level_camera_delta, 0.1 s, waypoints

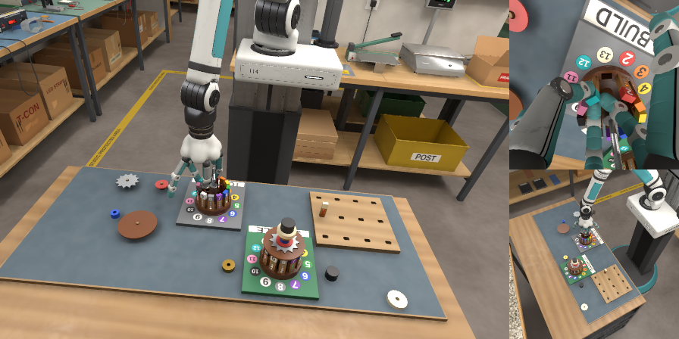R -96 554 664, 0 100 0, 85 0 -53, 10, tips 0 -13 147, 90 -30 145, 7 11 147, -8 11 147, -89 -29 145. Base. Camera 639, 5 60 80, 100 -8 0

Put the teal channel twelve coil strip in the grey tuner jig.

R500500500500500500511t500492500i508497495m505506500r496506500l491497495 B501499500
